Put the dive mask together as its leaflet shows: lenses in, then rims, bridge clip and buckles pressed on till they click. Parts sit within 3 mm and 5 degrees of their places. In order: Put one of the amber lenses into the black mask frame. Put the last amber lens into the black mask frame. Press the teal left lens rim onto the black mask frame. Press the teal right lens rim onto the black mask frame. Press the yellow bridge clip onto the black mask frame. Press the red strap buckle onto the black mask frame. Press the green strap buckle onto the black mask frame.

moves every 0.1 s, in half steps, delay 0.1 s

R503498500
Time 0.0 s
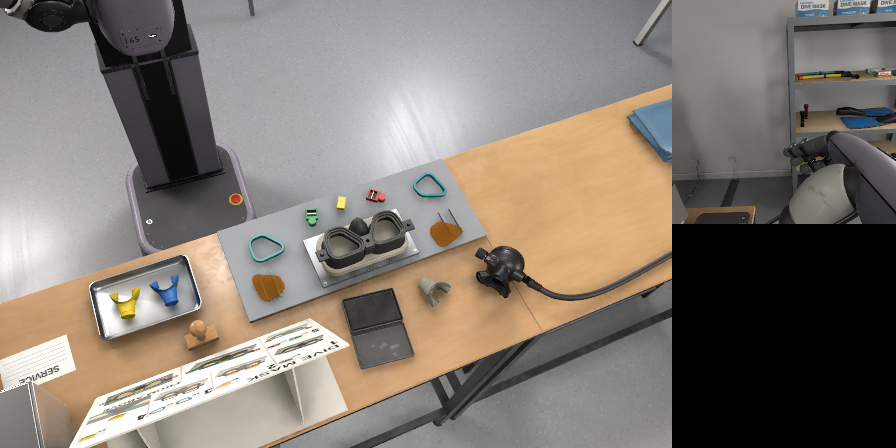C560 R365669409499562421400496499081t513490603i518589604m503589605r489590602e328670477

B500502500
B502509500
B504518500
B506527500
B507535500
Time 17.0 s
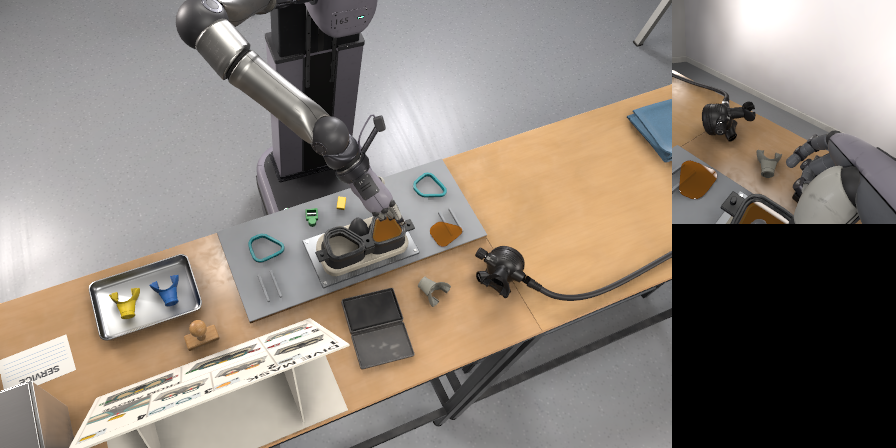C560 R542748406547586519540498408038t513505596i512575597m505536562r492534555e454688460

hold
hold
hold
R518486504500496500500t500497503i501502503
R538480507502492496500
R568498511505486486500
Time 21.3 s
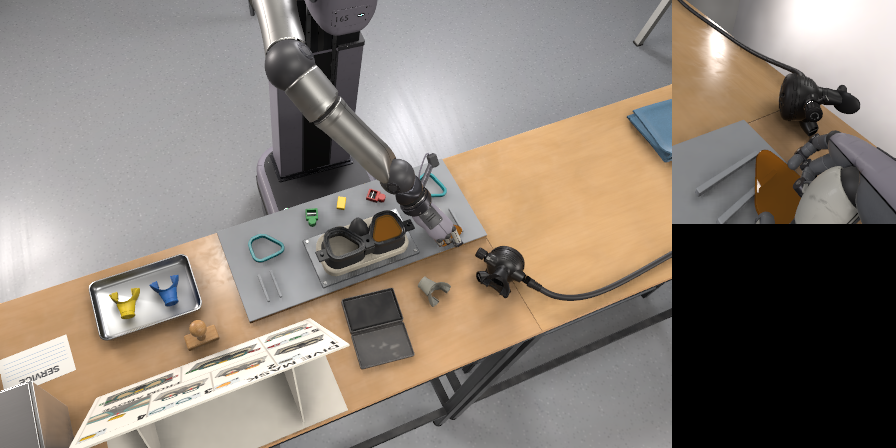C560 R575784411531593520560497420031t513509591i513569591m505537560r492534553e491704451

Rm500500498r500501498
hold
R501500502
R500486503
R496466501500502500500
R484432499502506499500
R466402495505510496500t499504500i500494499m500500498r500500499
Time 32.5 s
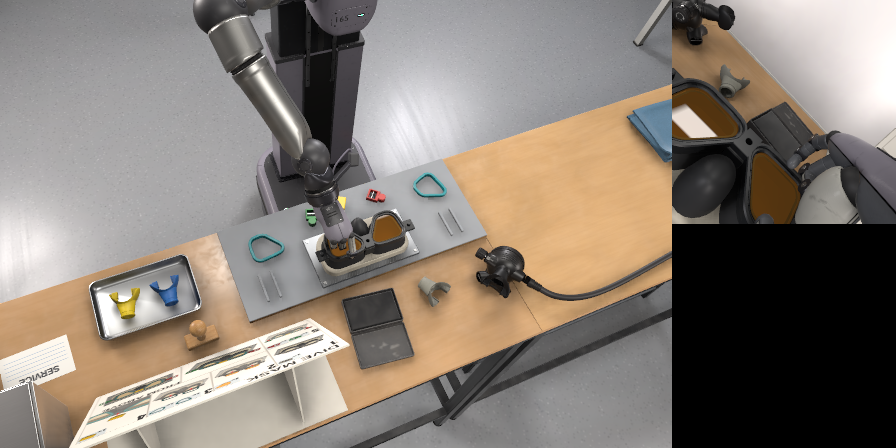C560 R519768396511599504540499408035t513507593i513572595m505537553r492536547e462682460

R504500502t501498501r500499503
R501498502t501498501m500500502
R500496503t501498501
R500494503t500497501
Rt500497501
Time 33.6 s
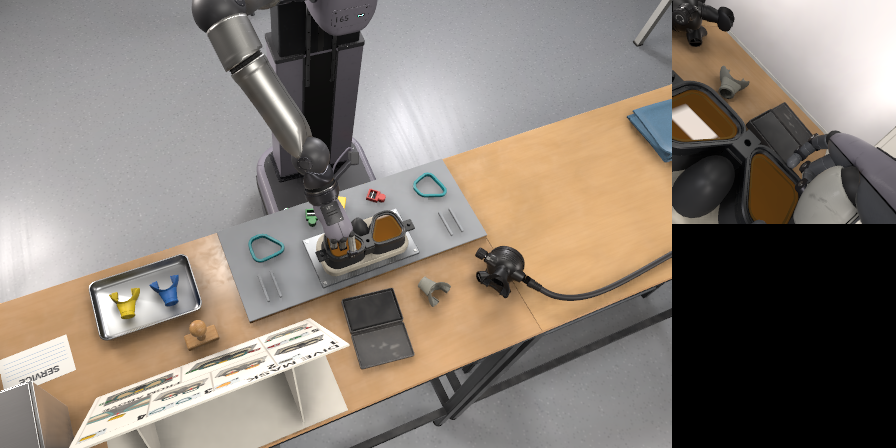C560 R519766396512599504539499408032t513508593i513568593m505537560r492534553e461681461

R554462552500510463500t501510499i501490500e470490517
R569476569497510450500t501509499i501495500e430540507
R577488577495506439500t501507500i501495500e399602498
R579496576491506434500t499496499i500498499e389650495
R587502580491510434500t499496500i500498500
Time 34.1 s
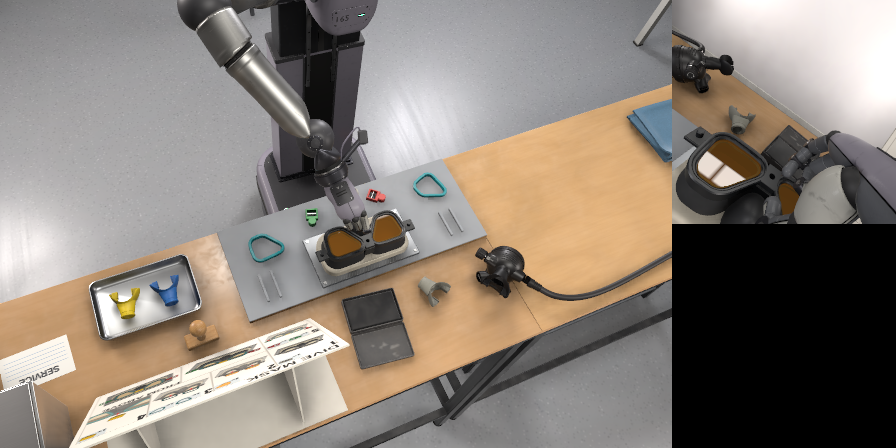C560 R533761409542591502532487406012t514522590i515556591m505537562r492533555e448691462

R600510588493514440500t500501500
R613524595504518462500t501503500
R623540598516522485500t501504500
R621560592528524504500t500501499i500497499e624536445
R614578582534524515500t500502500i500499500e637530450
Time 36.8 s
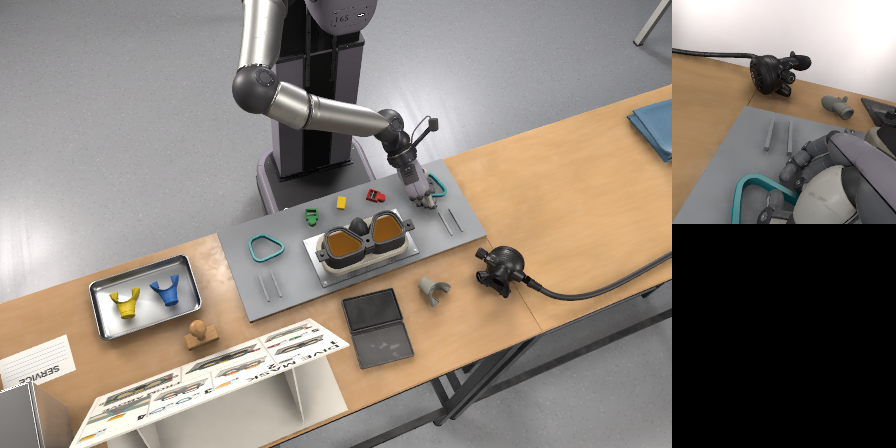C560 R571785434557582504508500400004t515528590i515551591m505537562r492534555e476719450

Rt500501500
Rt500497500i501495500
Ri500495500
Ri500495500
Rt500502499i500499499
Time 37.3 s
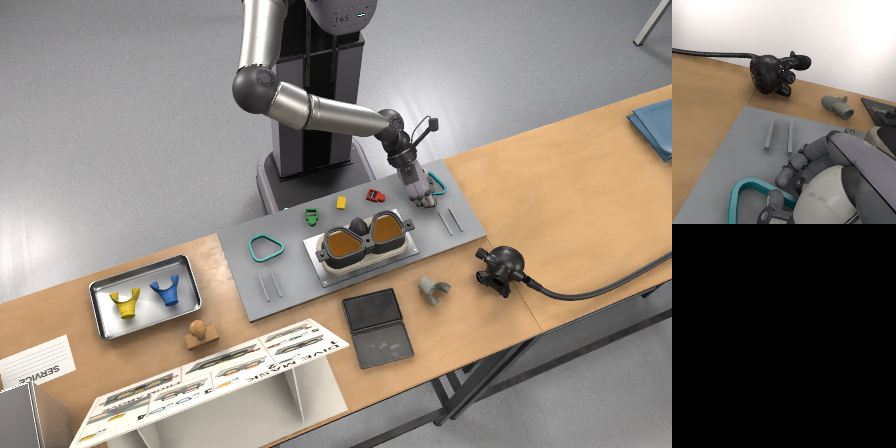C560 R571785434557582504508500400002t515526590i516544592m505537562r492533555e476720450

Rt500507498i501496497m500500498r500501499
Rt501511496i502494495m500500497r500500497
Ri502493495
Rt501510496i501491495m500500497r500500498
Rr500500498
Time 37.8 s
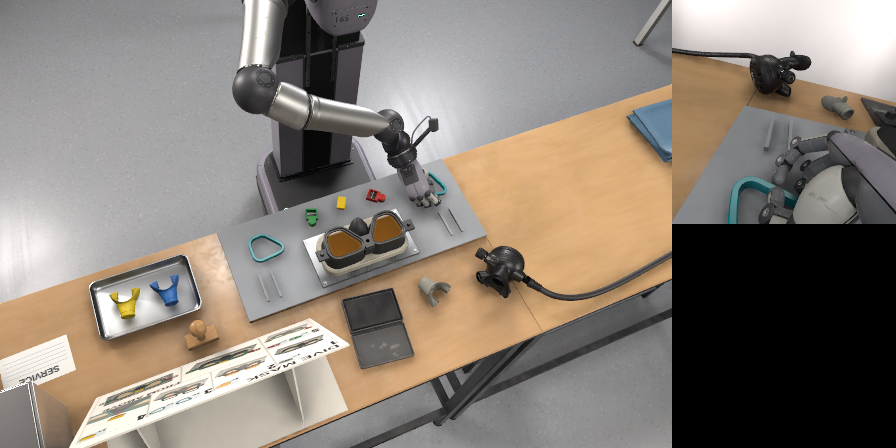C560 R571785434557582504508500400000t515529590i519544591m505537559r492534553e476720450

Rm500500497r500500498
Ri502492495r500500498
Rm500500497r500500498
hold
Rm500500498r500501498
R498496501500502500500
R498480501500506500500
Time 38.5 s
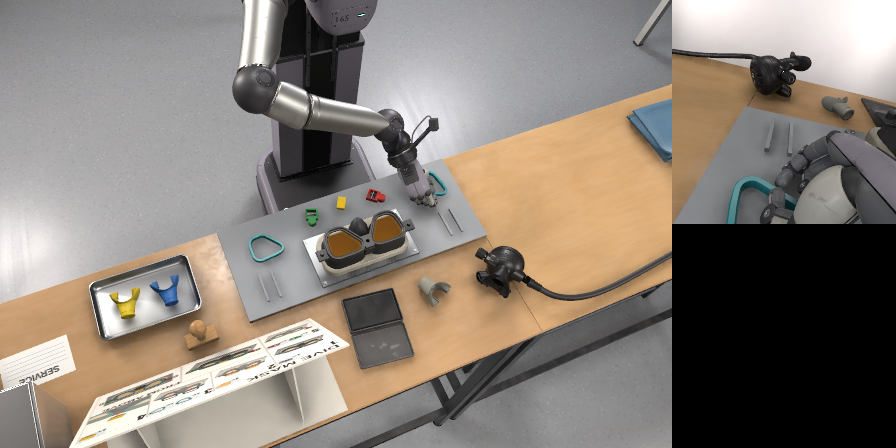C560 R571785434557582504508500400000t514529590i516544591m505537554r492535548e476720450

R493462498499520498500i502491495m500501499r500501499
R486444491499538498500t502506497i501494497r500501499
R472438483499558496500t502504498i501496498e507490500
R461434474500574493500
R448438467498584491500t501505497i501495497
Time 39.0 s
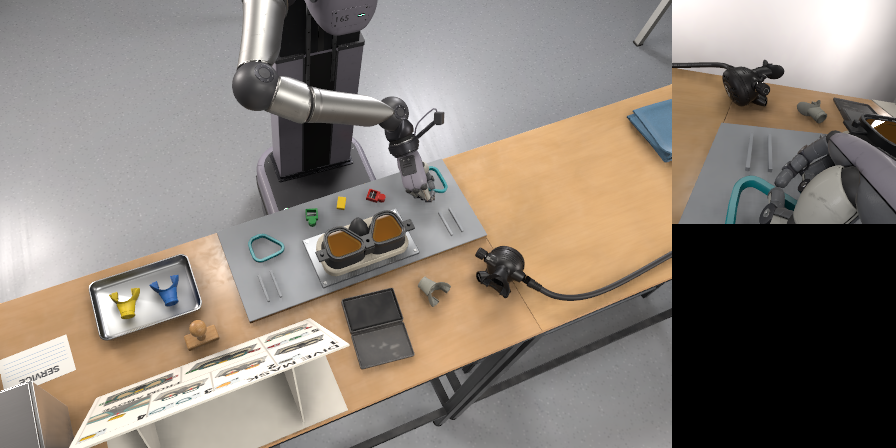C560 R567776431558581489482500402000t515529591i516544592m505538553r492536548e476717450

R440442460497588492500t501506497i501494497
R435448456497590492500t501507496i501494496
R434452452496590495500t501508496i501493496
R433458450499592498500t501509495i502492495r500501499
R431464447501592502500t501510495
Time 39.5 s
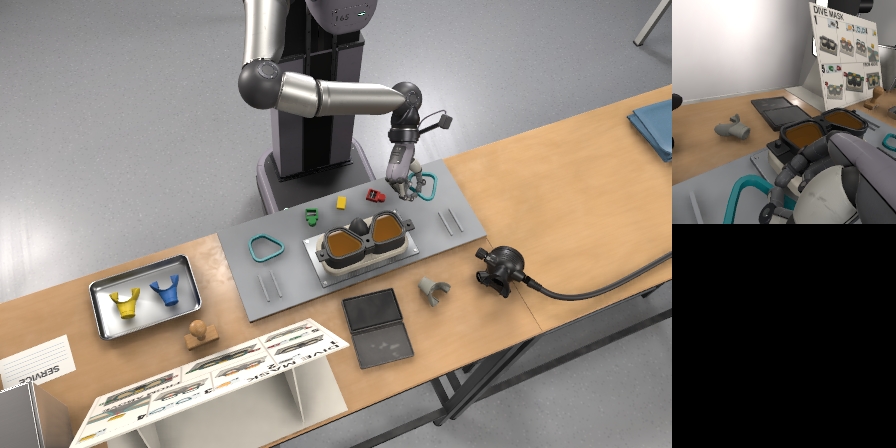C560 R553765420542578454425501434000t515529590i516544592m505538553r492536547e480715450

R431470447505592504500
R431476444508590504500
R431484444511588504500
R432496446510586503500t501508496i502493496e556430508
R443508453508578501500t501505497i501496497e560428510
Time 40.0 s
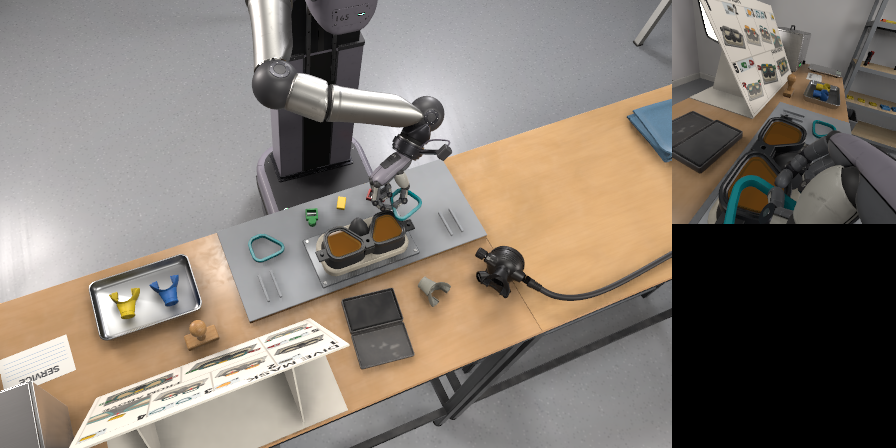C560 R539763408508582444401501487000t515530590i519544592m505538553r492537547e487714450

R454514462503566500500e558442511
R469514475502548499500i498495497e542478509
Rt501506497e524494505
Rt501504498i501497498
Ri501497498
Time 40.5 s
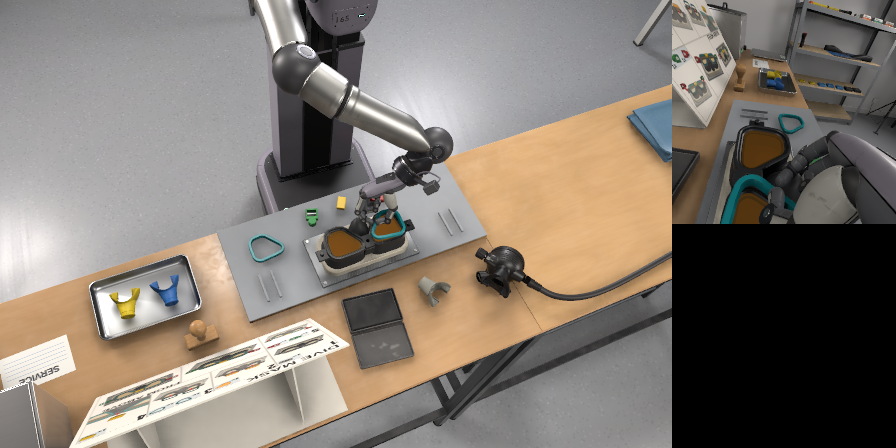C560 R533765404494583444401501513000t515529590i516544592m505538553r492537547e495707452

Rr500499501
hold
hold
R501502502496494498500
R501506502493488498500e493484500
R500512503493486498500
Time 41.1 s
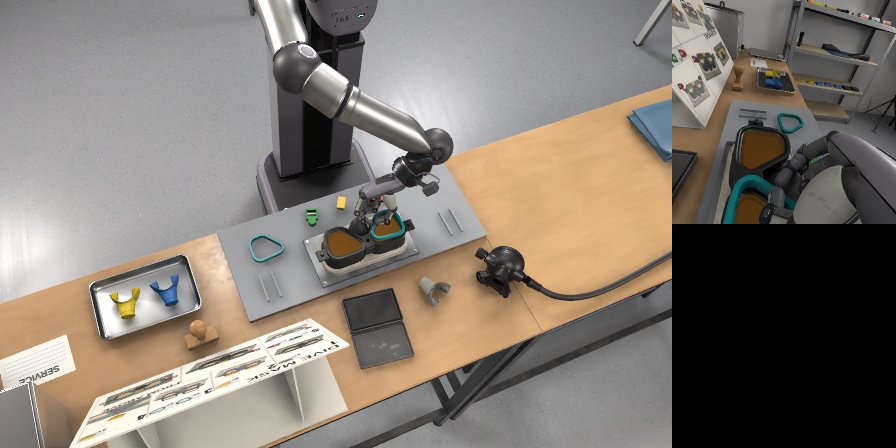C560 R533765404495582443401502512000t515529590i516544591m505538553r492536547e494706452

R500514503494488499500
R500516503496492498500e496492501
R500512503t501503499i500498499
R501508502t500501500i500499500
R501502502500498500500t500499500i500501500
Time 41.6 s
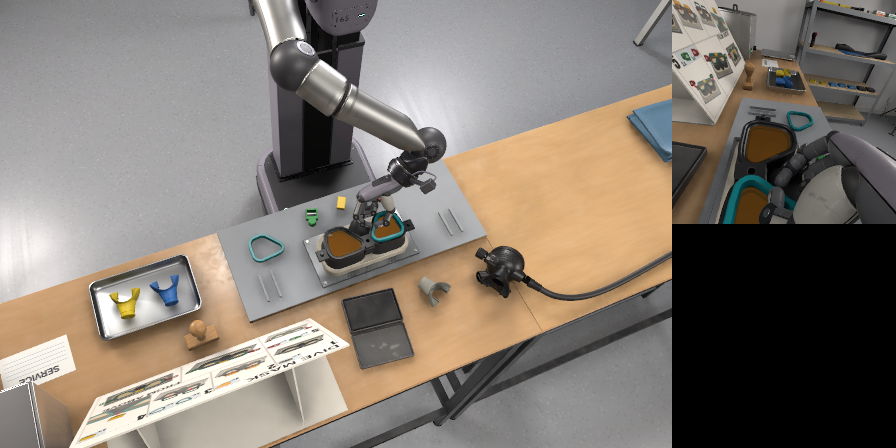C560 R533768404500580440400503505000t515529590i516544591m505538553r492536547e494704452

Rt500498500i500502500
Rt500496500i500504500
R500500503t500495500i500505500
Rt499489501i498517500m500499504r500499503
Rt498483501i497528499m500500505r500499504
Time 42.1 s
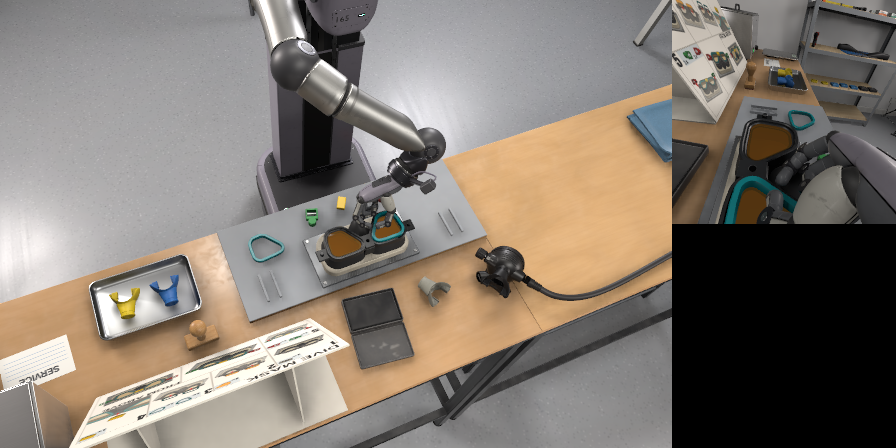C560 R534768404500580441400503504006t515524590i517547590m505538553r492536548e494704452

Rt497488501i495529498m500500505r500499505
Rt499493499i496522497m500500505r500499505
Ri496514498m500499504
Ri497505500m500500502
Ri500492503m500500503r500500501
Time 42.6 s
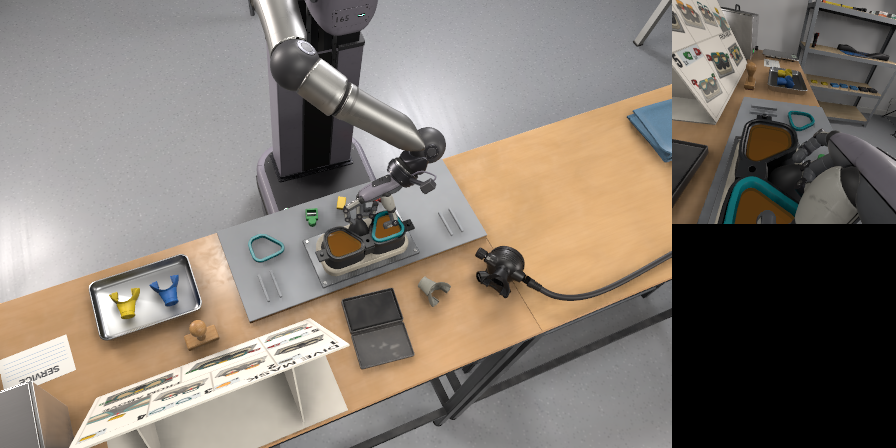C560 R533768404500580441400503504035t513510591i512580588m505536561r492534555e494704452

Ri501489503m500500503
R500500500i501490502
R503496500i501491501
R504492499i501491500
R508486501i501491500
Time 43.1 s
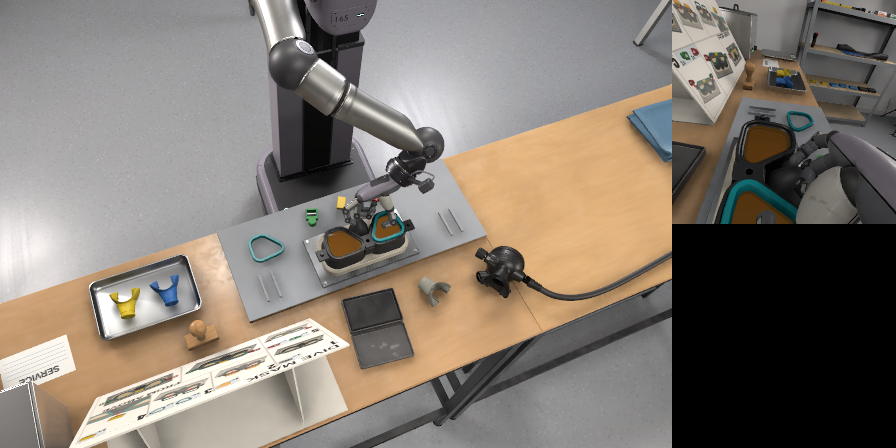C560 R533768404500580441400503505031t513510591i513572592m505536563r492534555e493704452

R511482502500500500500i500492500m500500499
R520480503501500502500
R527480500i499500500
R534486499502500503500i500503500
R540492500504500505500i500504500
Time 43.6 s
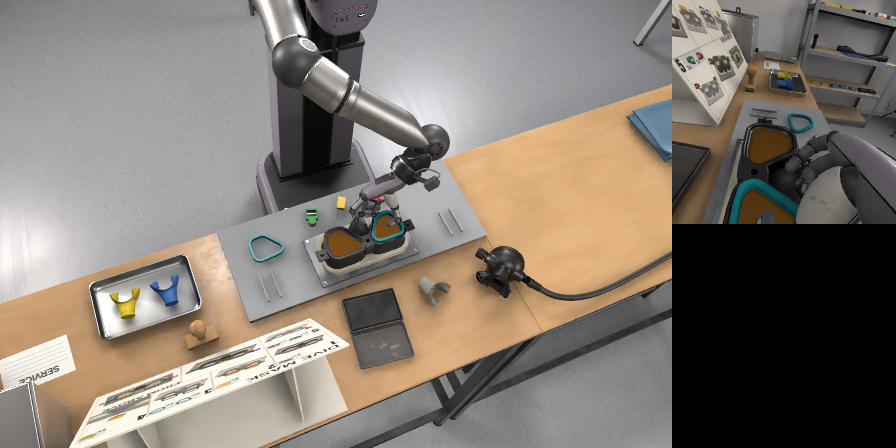C560 R536765404499581441400503504028t513510591i513565592m505536563r492534555e496703452

R538498501
R531500502
R518500501
hold
hold
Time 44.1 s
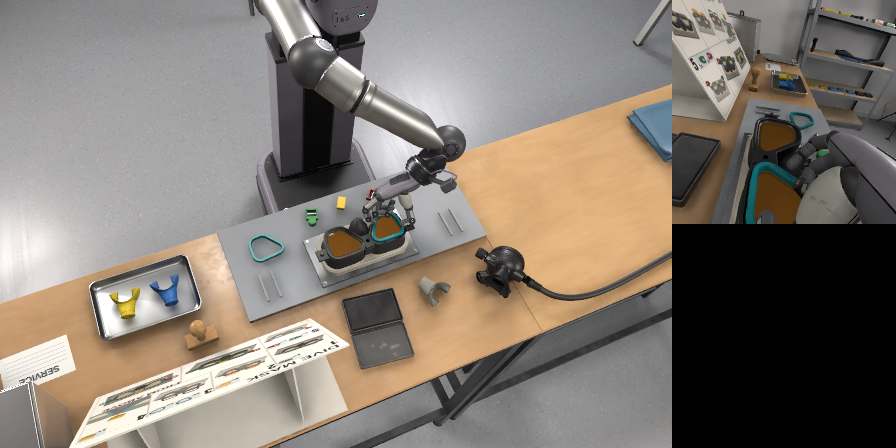C560 R542765403498582442400500505030t513510591i513568592m505536563r492534555e502705454

hold
hold
R501504502501500502500
R501510502
R501514502
R501514502
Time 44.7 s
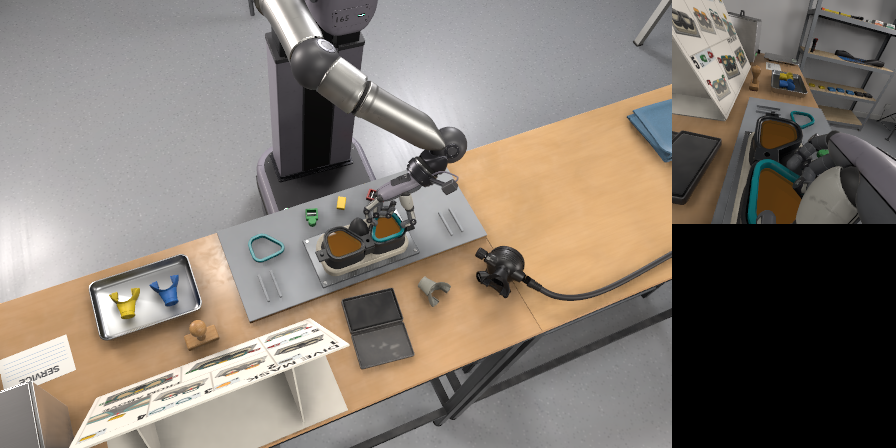C560 R542766403497582443400500504030t513510591i513568592m505536563r492534555e503706454

R500510503
R500508503
Ri499500500
hold
Rt498500500
Ri499501500
hold
Rt497500500
R500502500
R498488501
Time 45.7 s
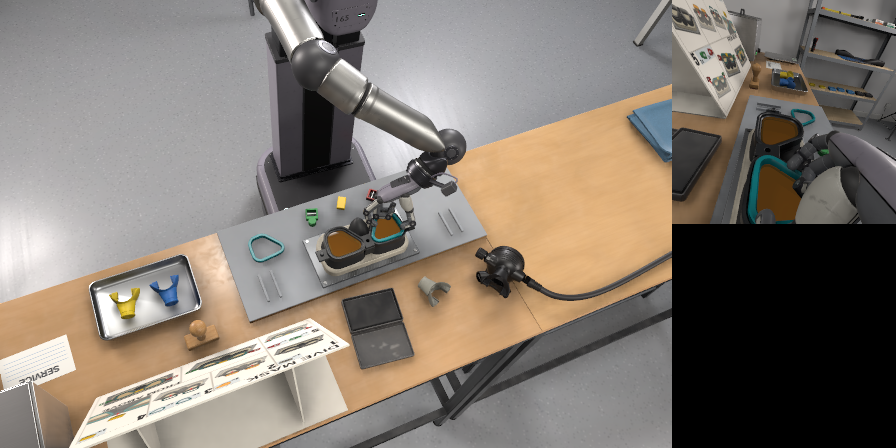C560 R542767403497582443400500504029t514510591i513568591m505536563r492534555e503707454

R491472502501498502500t498503500i500496500
R463460500498492501500t500512500i501488500
R427458499496486501500t502512500
R389470498493482500500t502510500i500495500
R362486496490478500500t501504500i500498500
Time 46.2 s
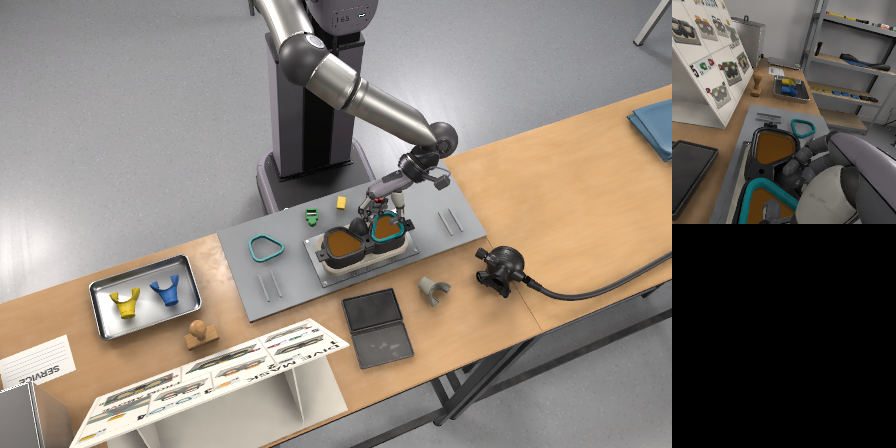C560 R533762403500581441400499498013t514522591i514558591m505536563r492534555e492700452

R348502496490476500500t500495499i501497499m500500499
R343512500492476499500t500494499i501497500m499500500e334482514
R344522501497476500500t500501500m499500500
R346530500504476499500t501503501i500499501
R348540501511474502500t500504500
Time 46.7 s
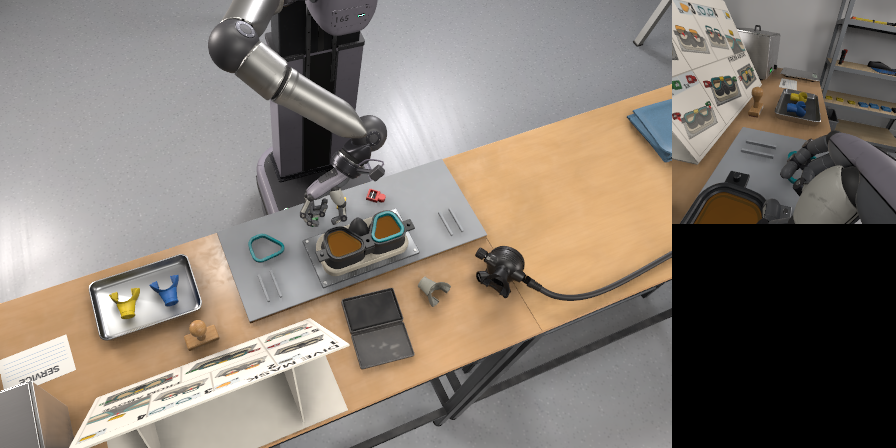C560 R500765401512579439402500480012t514522591i515555592m505536562r492534555e461696455

R353548500518474504500t500500499i500498499m501500500
R363556497519476506500t500504498i500494498m501500498r500500499
R378562494516478505500t500500499i500499500m501500500r500500501
R403562490511482504500t500504499i500497499m500500499r500500499
R429554488508484504500t500500501i499503501m500500501r500500501
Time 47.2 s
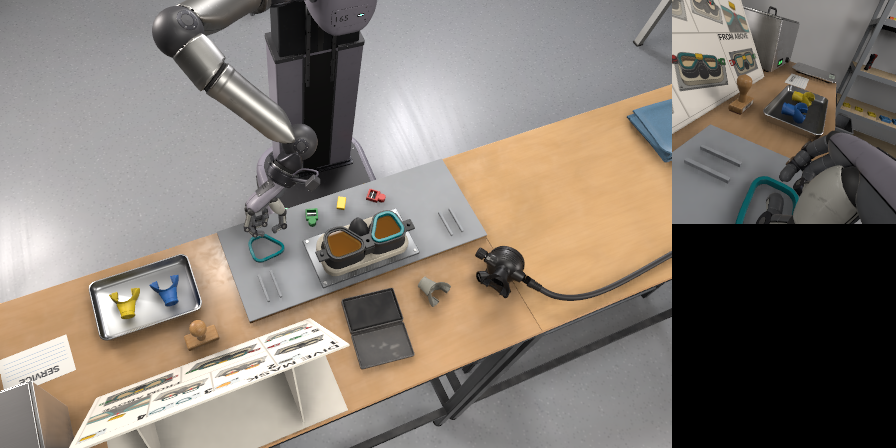C560 R476776400518585450406500466007t514525589i515552591m505536561r492534555e439700465

R458536491
hold
hold
R498502501i500501500
R501500502
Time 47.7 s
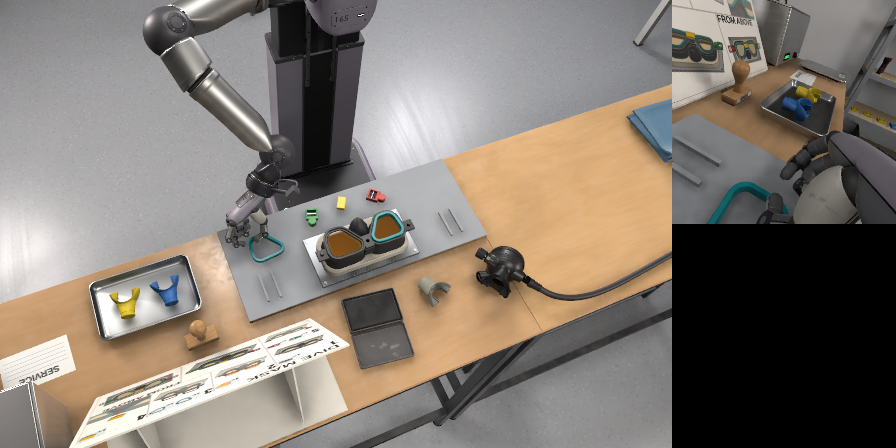C560 R472780399519586452407499462009t514524590i515555592m506536562r492534556e436702466

hold
R503500500
R504510495
R504520489499498498500
R505528486
R503528488
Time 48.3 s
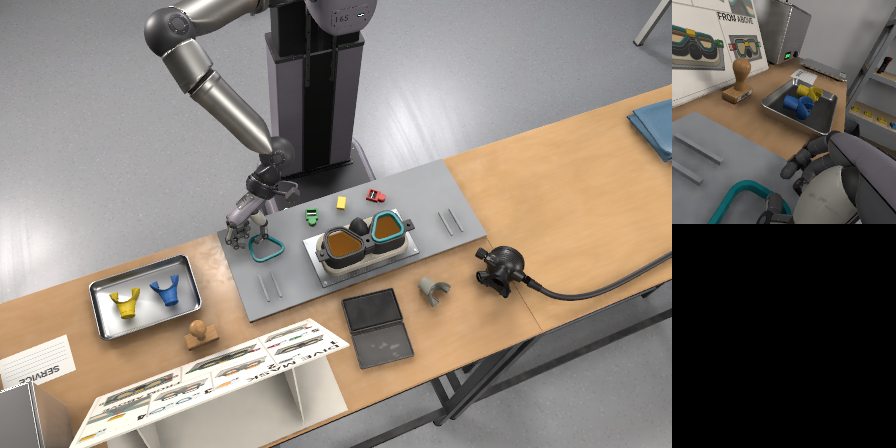C560 R472782398519586452407500462009t514524590i515555592m506536562r492534556e438703465

R504522492500498500500
R502516496
hold
hold
hold
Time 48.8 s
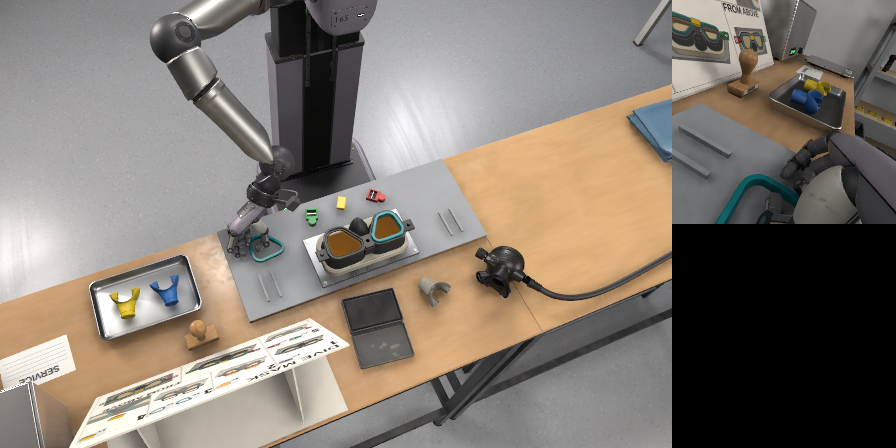C560 R472785396520586452408500461009t514524590i515555591m506536562r492534556e439704464

hold
Rt500505500i500495500
hold
hold
Ri501495500
hold
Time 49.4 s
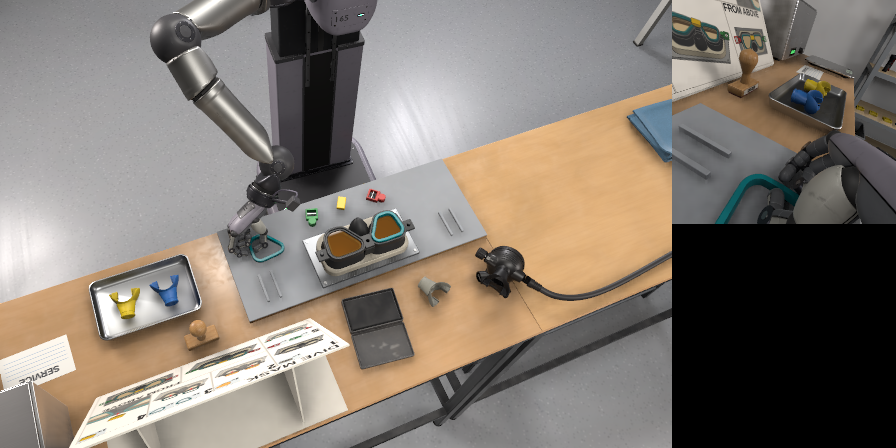C560 R472785396520586452408500461002t515529590i515549592m506536562r492534556e439704464

Rt500497500i501495500
Ri500495500
Ri500495500
Rt500501500i500499499
Rt500506498i501496497m500500499r500500498
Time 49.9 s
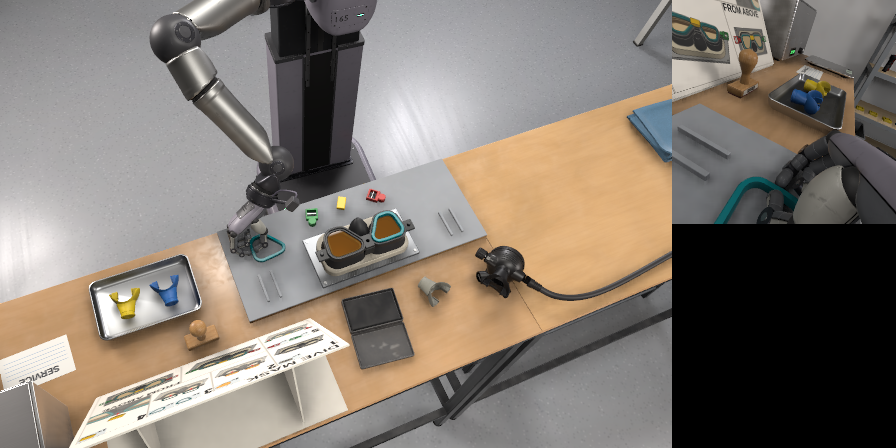C560 R472785396520586452408500461002t515526590i516545592m506536562r492534556e439704464

Rt500510497i501493496m500500497
Rt501510496i502492496r500500497
Rt500508497i501493496m500500497
R501494502t501509496i502492495m500500497r500500498
R504482502r500500498
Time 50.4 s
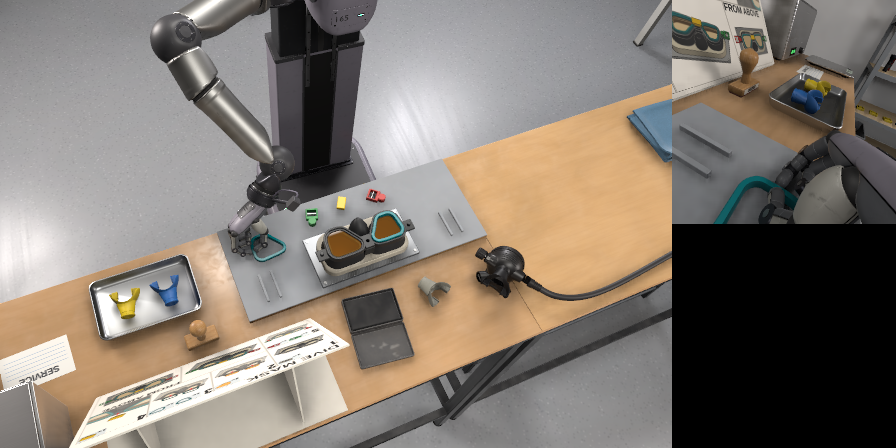C560 R473785396520586452408500461000t515529590i516544591m506536558r492534552e439704464

R511460502497502500500i502492496m500500497r500500498
R524434499493502498500t500505498i501495498r500500498e487486512
R547416500487504492500t500504498i501496498m500500497r500500498e498480507
R572404496480506490500m500501498r500500498e518472494
R601404492481508492500r500501498e549462476
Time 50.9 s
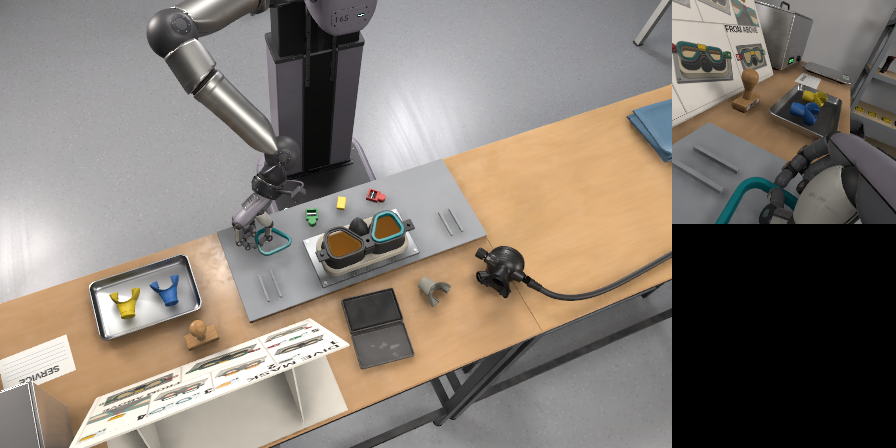C560 R478774396522582448407501463000t515529590i516544592m506537554r492534549e439700465

R625410487489508496500e580460460
R638432484504508502500e606464451
R644458485518508504500
R629488489522506506500t500505498r500501499
R602516494521504504500t501506498i501495497
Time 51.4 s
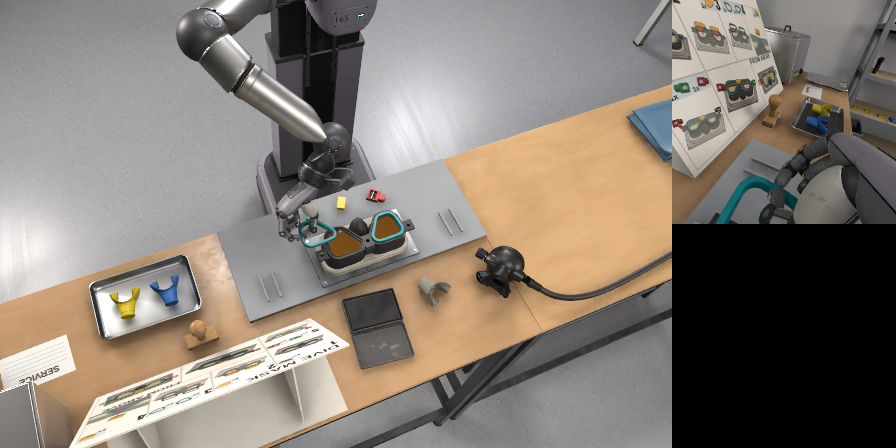C560 R503762393518583448405501468000t515529590i516544592m506537553r492535548e458694456

R568528497t501507497i501494496
Rt501508496i501493495m500500499
Rt501507497i501494496
Rt500504498i500496498
hold
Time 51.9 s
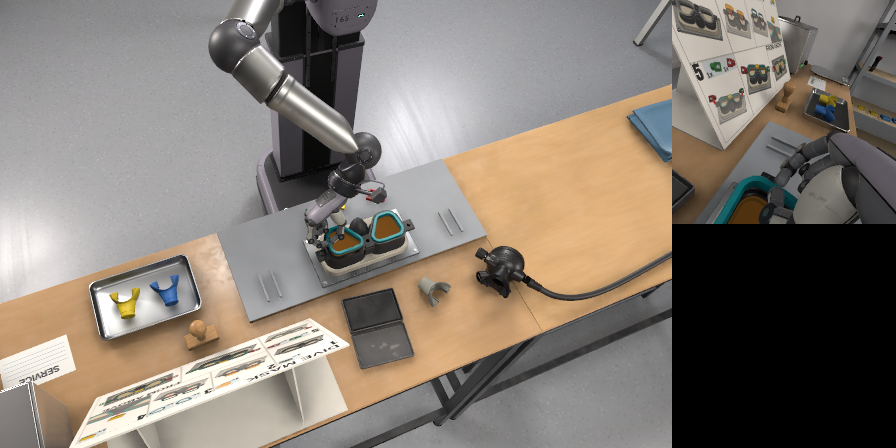C560 R511766392517586453405502469000t515529590i517544592m506537553r492536547e467696453

R502498503
Rm500500501
R502500503499502498500
R501502504
R501506504498502497500
